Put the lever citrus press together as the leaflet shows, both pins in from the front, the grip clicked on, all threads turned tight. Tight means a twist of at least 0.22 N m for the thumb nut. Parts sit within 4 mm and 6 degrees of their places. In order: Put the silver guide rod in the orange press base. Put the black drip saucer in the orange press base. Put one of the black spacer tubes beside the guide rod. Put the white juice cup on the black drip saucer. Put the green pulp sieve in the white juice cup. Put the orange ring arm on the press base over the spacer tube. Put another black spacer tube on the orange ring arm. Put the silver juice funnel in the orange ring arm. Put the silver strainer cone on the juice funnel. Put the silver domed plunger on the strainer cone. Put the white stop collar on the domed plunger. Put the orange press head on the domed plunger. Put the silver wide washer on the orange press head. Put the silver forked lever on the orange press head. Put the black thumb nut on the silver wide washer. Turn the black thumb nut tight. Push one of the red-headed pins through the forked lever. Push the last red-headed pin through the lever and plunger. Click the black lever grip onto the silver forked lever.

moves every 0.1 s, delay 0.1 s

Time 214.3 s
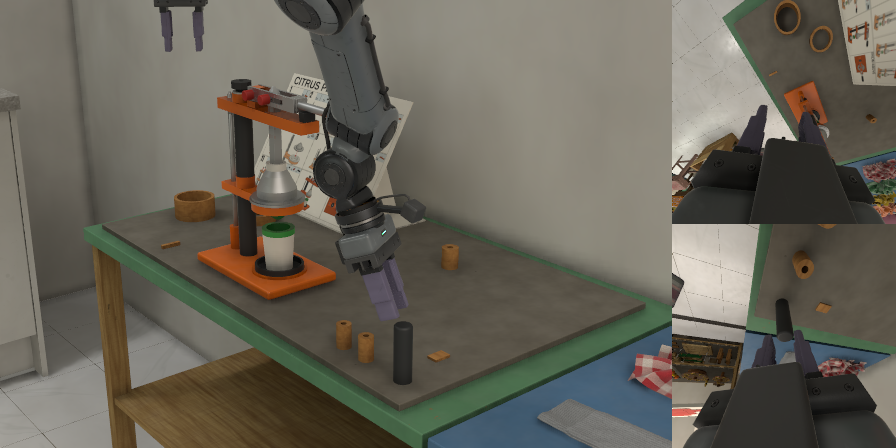C519 R519641563532594487539500592029e496520518 L426570710500600500600500501047e366466734

R500501500
hold
hold
R500500500500500500515
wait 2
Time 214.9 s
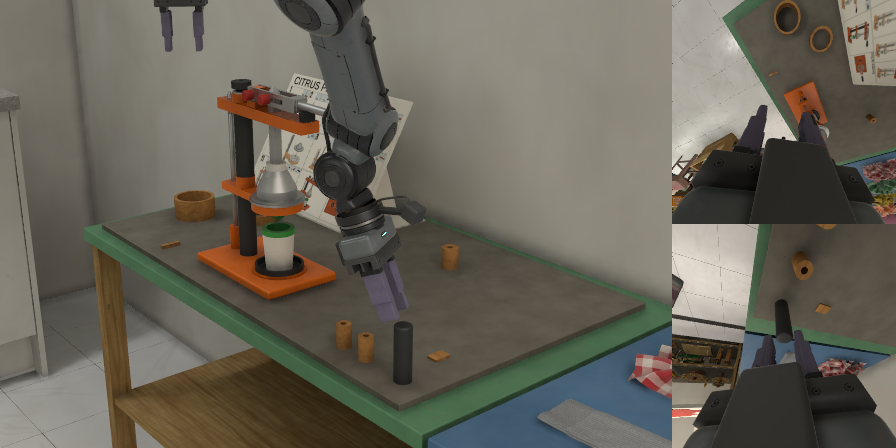C519 R519641563532594487538499592029e496520518 L426570710500600500600500501047e366466734

hold
hold
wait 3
R500501500
R502505499
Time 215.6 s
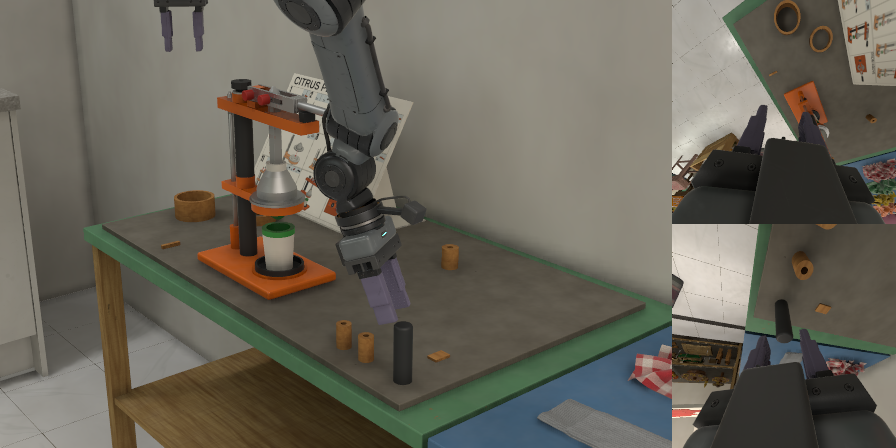C519 R519641563532594487538499592044e496520518 L426570710500600500600500501047e366466734

R503510498
R505515498
R506518498
R506518498
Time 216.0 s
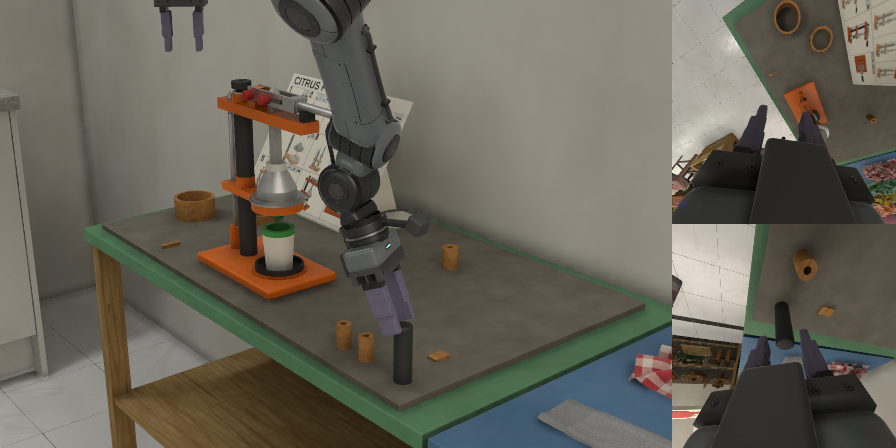C519 R521646562532594487538500592044e496522519 L426570710500600500600500501047e366466734

R505515498
R504511499
R502507499
R501504499
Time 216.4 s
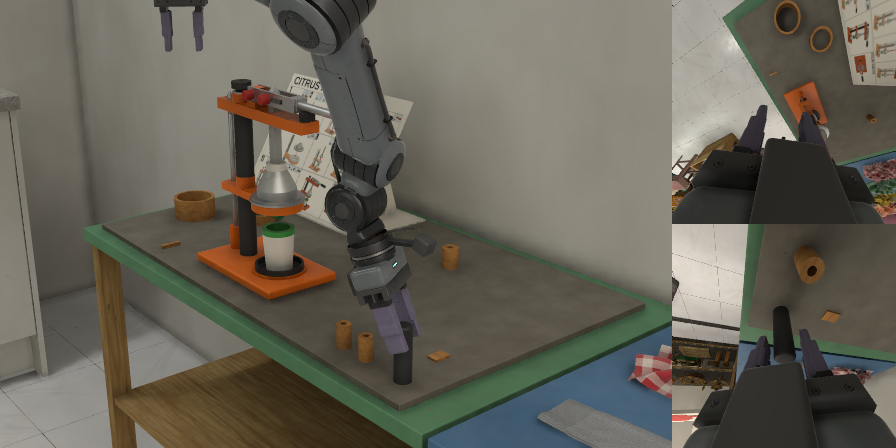C519 R523652562532594487539500592044e496526522 L426570711500600500600500501047e366466734

hold
hold
R500500500500500500460
R500500500500500500460
R500500500500500500460
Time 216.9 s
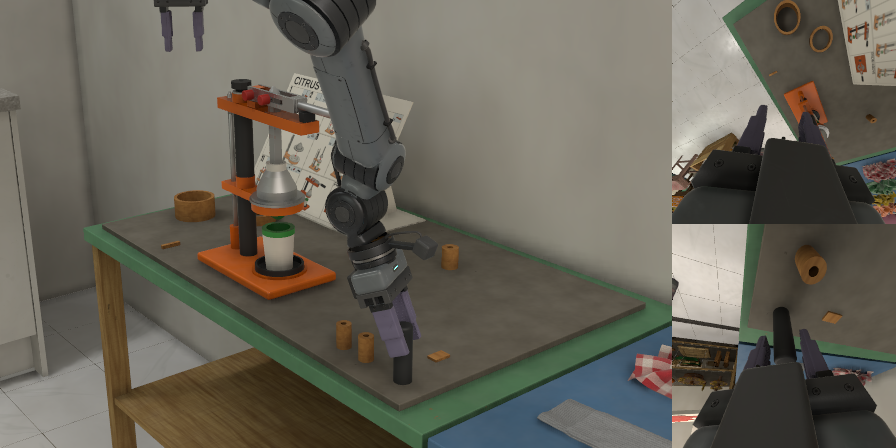C519 R523653562532594487538499592044e496527523 L426570710500600500600500501047e366466734

R500500500500500500460
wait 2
R500499500
R500495500
R500489501
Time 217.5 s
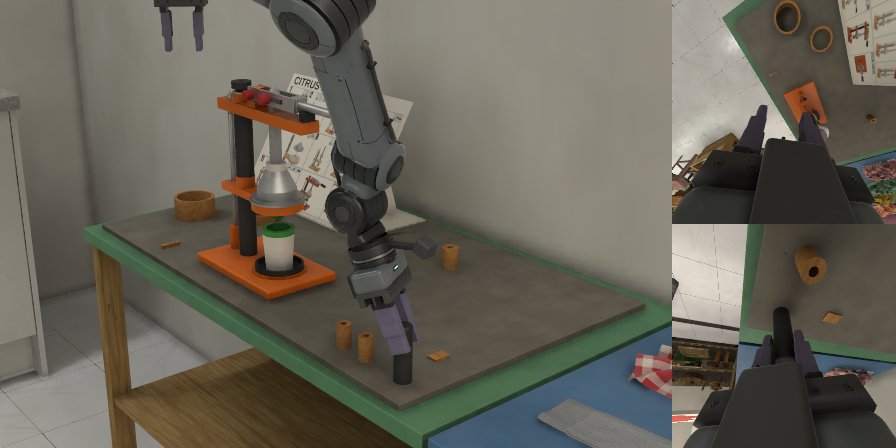C519 R523653562532594487538500592029e496527523 L426570711500600500600500501047e366466734

R499479504504502504500
R499468509508504509500
R499463514513505515500
R497463520519506519500
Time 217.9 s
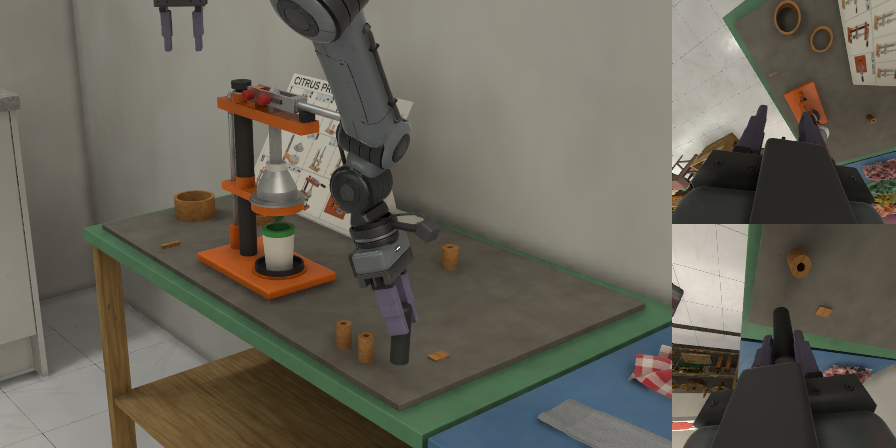C519 R523644563526596492541496591029e496521518 L426570710500600500600500501047e366466734

R496463523522506521500
R497462524523506521500
R498461525524505520500
R498460525524503519500
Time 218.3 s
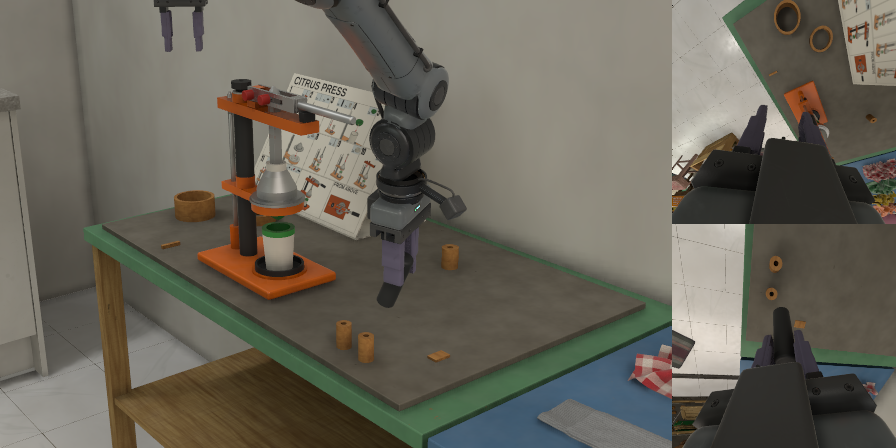C519 R521628573497598522552483584029e494511509 L426570710500600500600500501047e366466734

R498459525525502517500
R499458524526501516500
R498459523526500515500
R499458523526499514500
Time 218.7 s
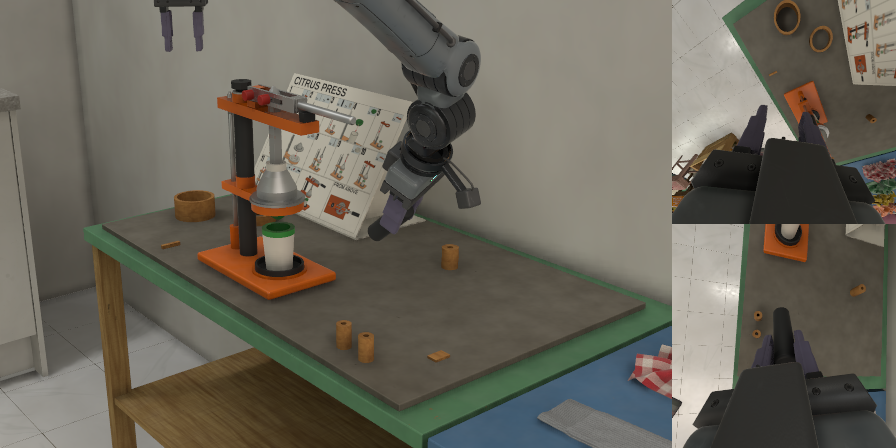C519 R520610584475579555561469573029e492508505 L426570710500600500600500501047e366466734

R500457523526498513500
R500458522526498512500
R497464520522498509500e502504502
R494474519516498506500
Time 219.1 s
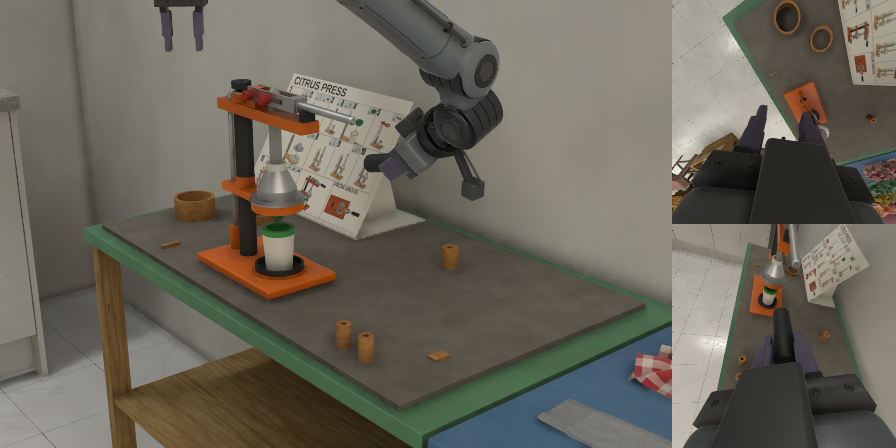C519 R520591594461546579567455559029e492509505 L426570710500600500600500501047e366466734

R493483517511498503500
R493493512
R495498507502500501500
R497500504
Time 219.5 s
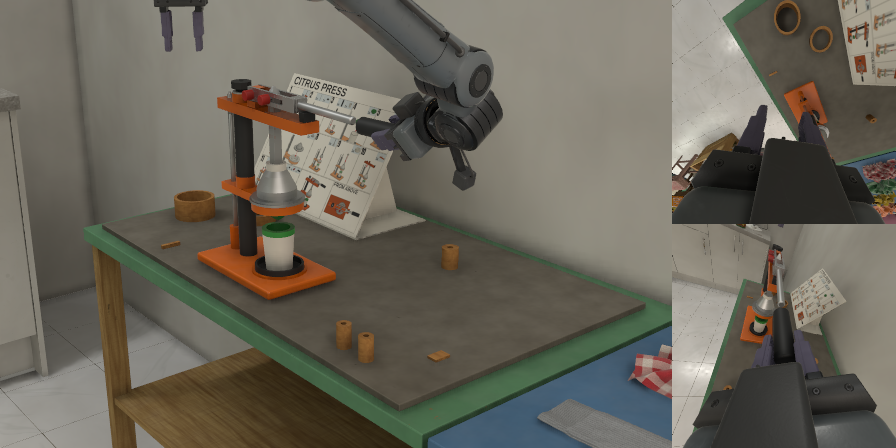C519 R517583601456530585568450553029e492510505 L426570711500600500600500501047e366466734

R498500503
hold
hold
hold
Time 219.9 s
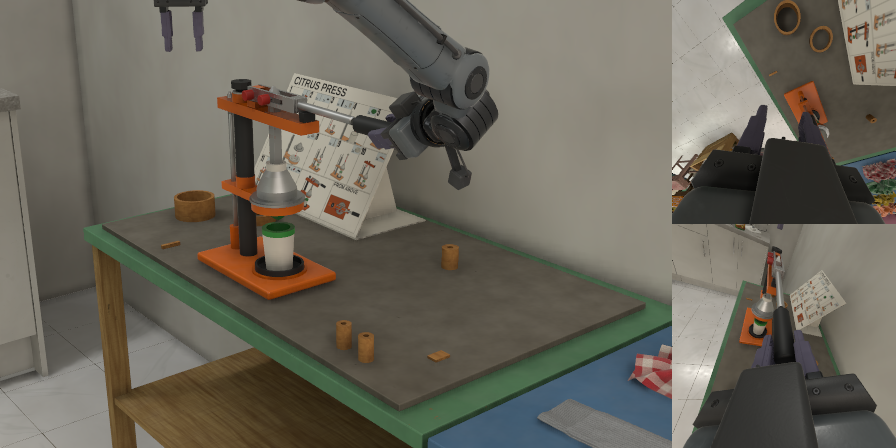C519 R517583602456529585569450553029e492511506 L426570710500600500600500501047e366466734

hold
R498499504501500501500
R495499507502500501500
R493500509
R494500508
R495500508
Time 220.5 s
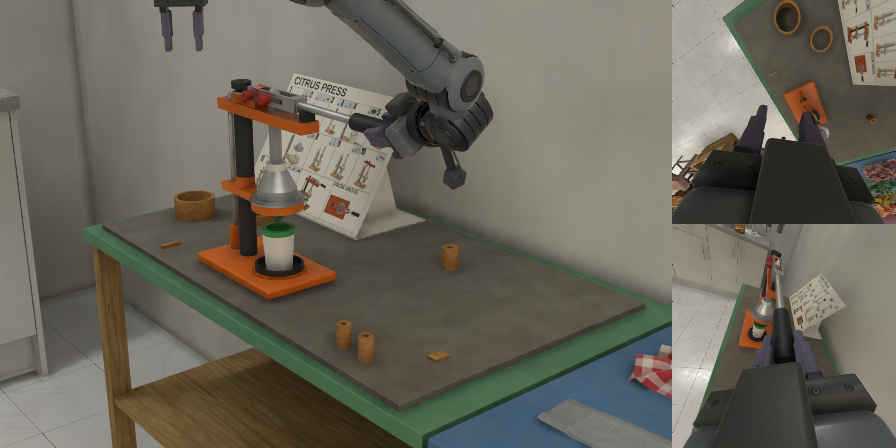C519 R515583604456528585569450552029e492512506 L426570711500600500600500501047e366466734

R494500508
R493500509
R493500510
R489500514
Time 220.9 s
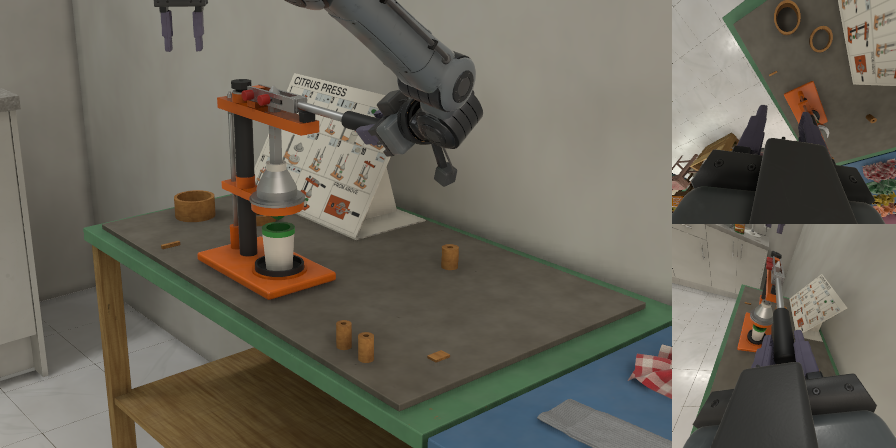C519 R512583608456528586569449552029e492512506 L426570710500600500600500501047e366466734

R485500519
R483500522
R484499521
R488499515
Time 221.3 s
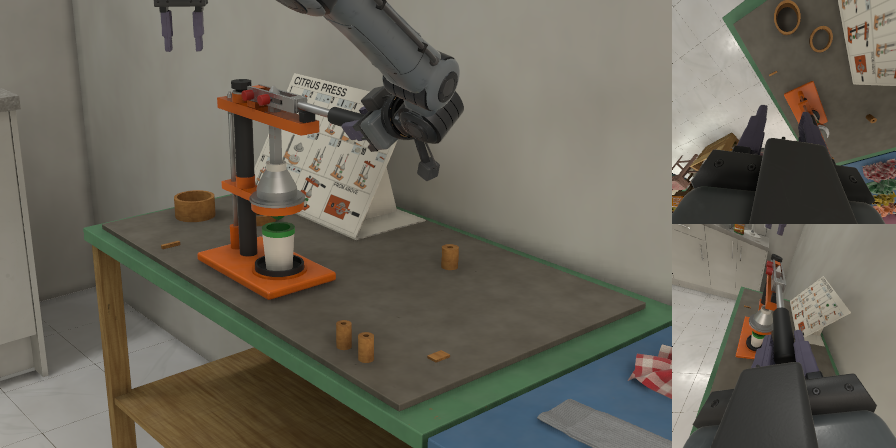C519 R506583616456528585569450552029e492514508 L426570711500600500600500501047e366466734

R493500509
R496500506
R496500505
R495500506501500501500
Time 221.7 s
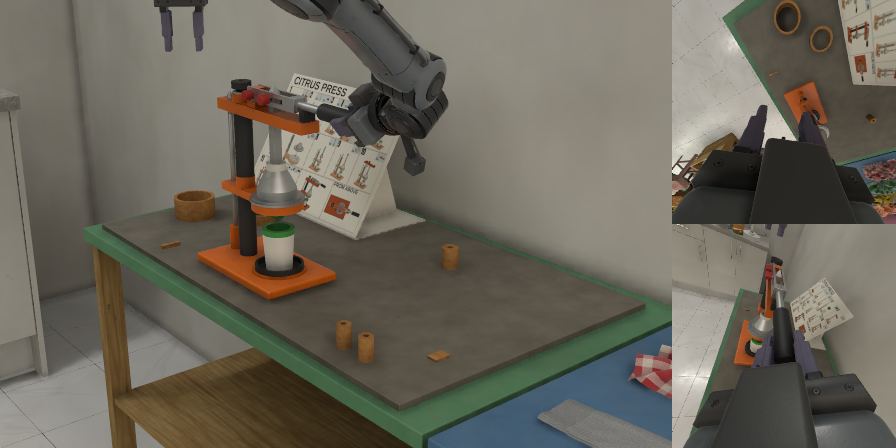C519 R502583621456528586569449552029e492516509 L426570710500600500600500501047e366466734

R493500508501500501500
R492499510
R491499511
hold
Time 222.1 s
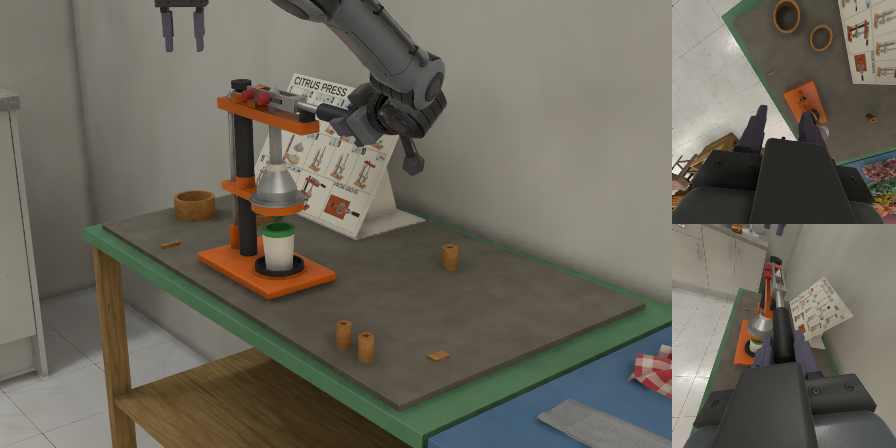C519 R502583621457528586569450551029e492516509 L427570710500600500600500501047e366466734

hold
R492500508
R493500506
R495500503
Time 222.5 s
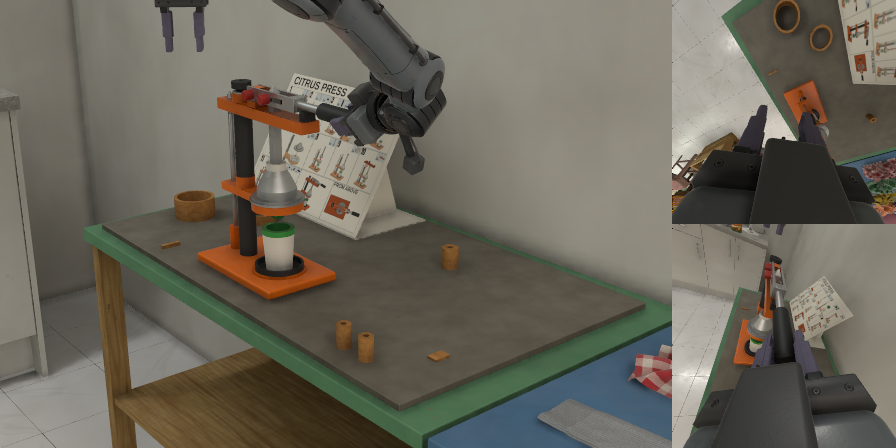C519 R502583621457529586569449551029e492516509 L427570710500600500600500501047e366466734

R496500501
R498500499
R500500497
hold
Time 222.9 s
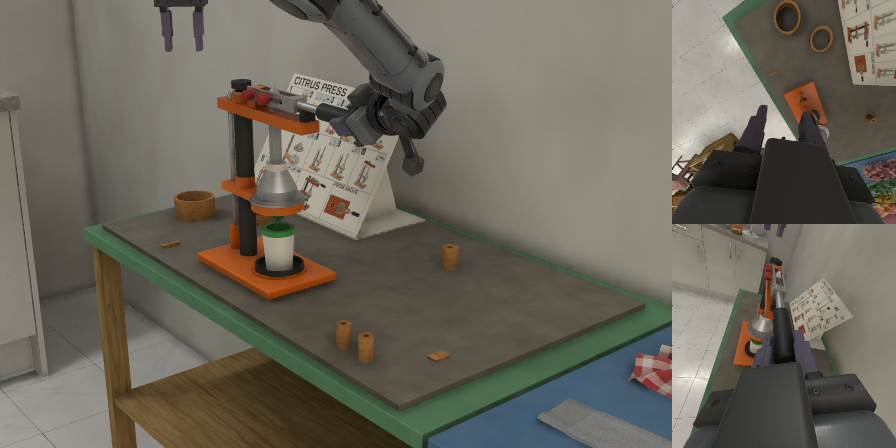C519 R502583621457527586570449551029e492516509 L426570711500600500600500501047e366466734

hold
R499500500
R499500501
hold
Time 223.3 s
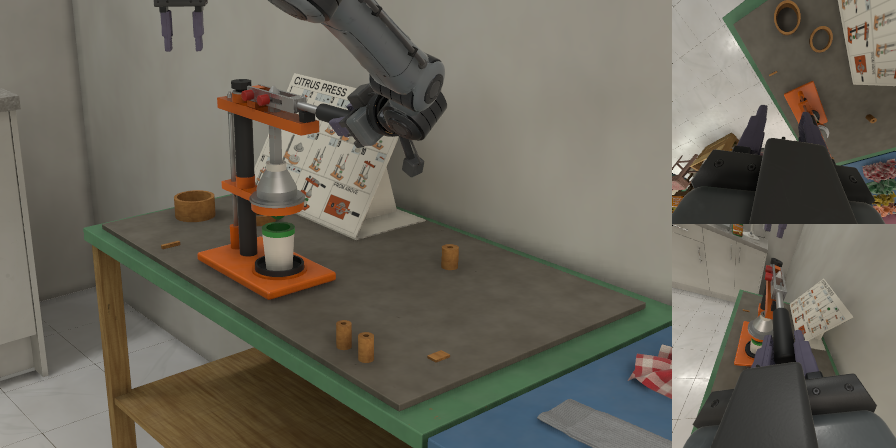C519 R502583621456527586570450551029e492516508 L426570711500600500600500501047e366466734

R499500501
hold
hold
R499500501500500500510
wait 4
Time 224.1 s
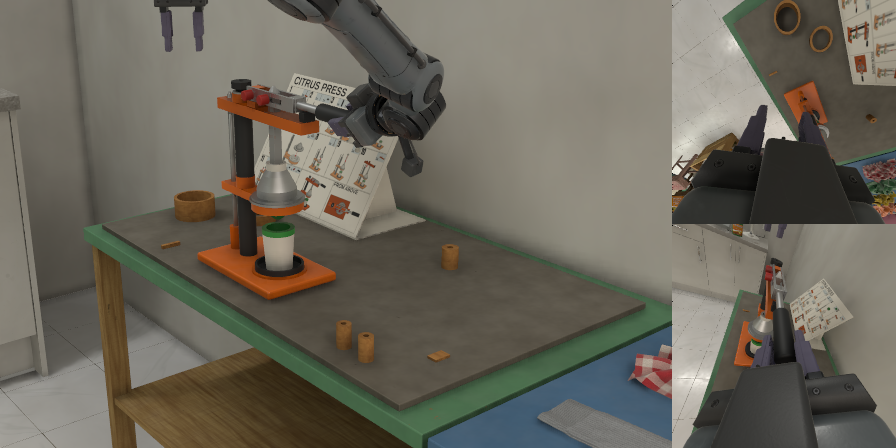C519 R502583621456527586570450551037e492516508 L426570710500600500600500501047e366466734

hold
R502499496
R505497491
R510494480
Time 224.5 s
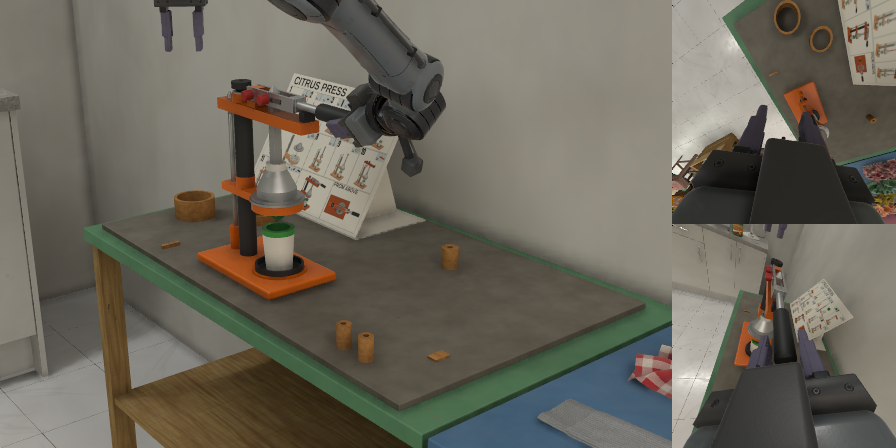C519 R502583620456527586570450551039e492516508 L426570711500600500600500501047e366466734

R516490468
R518487456
R516485448
R513484447
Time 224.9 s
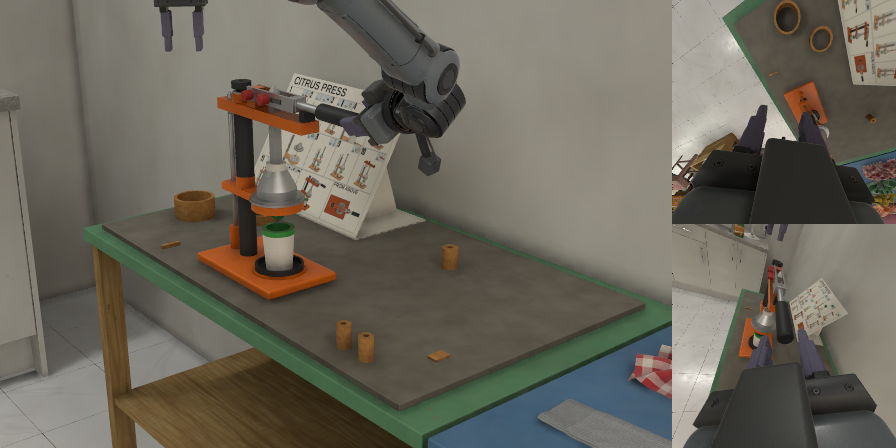C519 R508579607457527586570450551039e489509502 L426570711500600500600500501047e366466734

R510485450
R508489461
R505493475
R502496487
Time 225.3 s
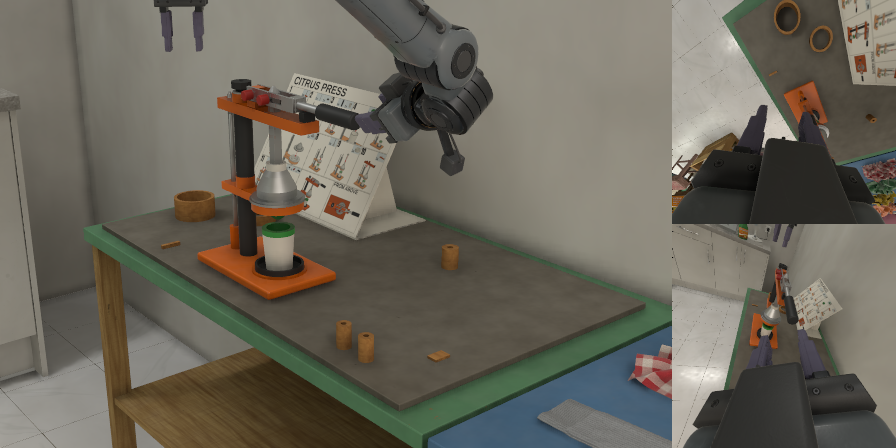C519 R513572584457527586570449551039e484498494 L426570710500600500600500501047e366466734

hold
hold
hold
R500500500
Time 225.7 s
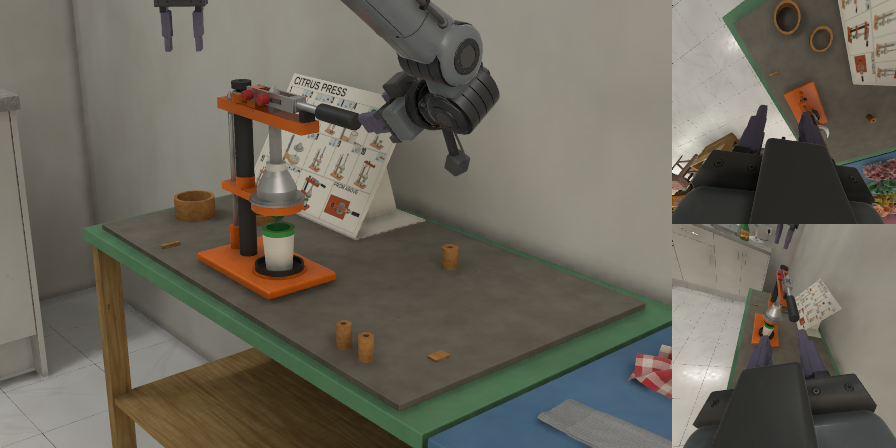C519 R513572582457527586570450551039e483498493 L426570711500600500600500501047e366466734

hold
hold
hold
hold
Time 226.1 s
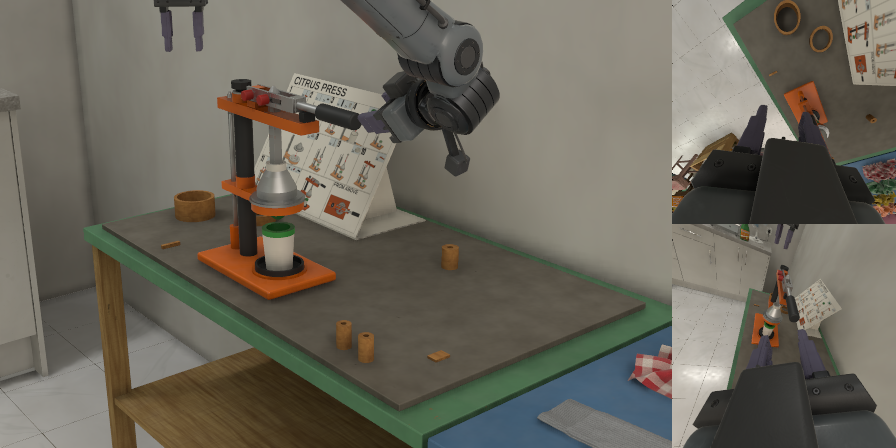C519 R513572582456527586570450551039e483498493 L426570710500600500600500501047e366466734

hold
hold
hold
hold
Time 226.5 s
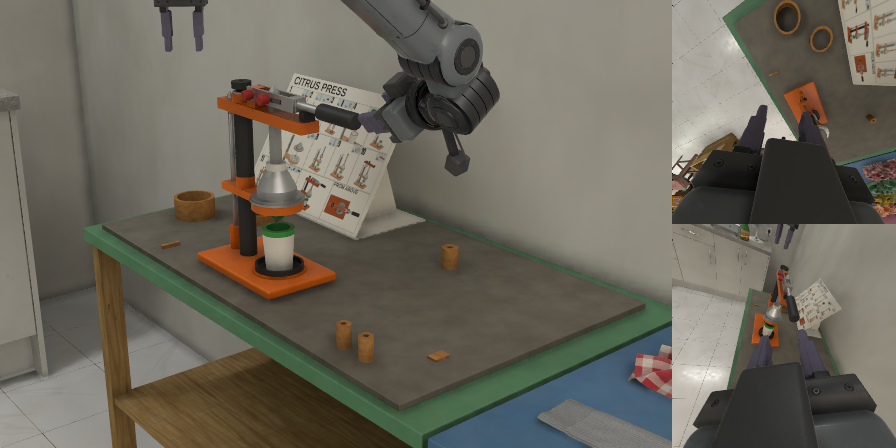C519 R513572582456527586570450551039e483498493 L426570710500600500600500501047e366466734

done
